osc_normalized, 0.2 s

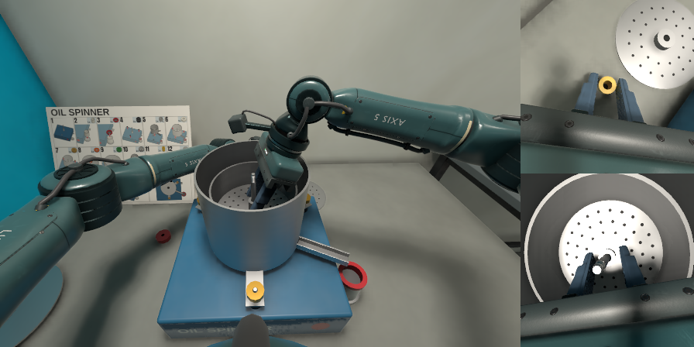R 412 -3 198, -7 40 -92, 99 17 0, 34. L 648 -31 35, 29 -51 -81, -87 -49 0, 26. Base. Head -2 38. Camera 116 -3 494, 79 -3 -62, -3 -100 0

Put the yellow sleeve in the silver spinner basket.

[0.000, 0.000, 0.000, 0.000, 0.000, 0.000, 0.39, 0.000, 0.000, 0.000, 0.000, 0.000, 0.000, 0.74, 0.000, 0.000, 0.000, 0.000, 0.000]
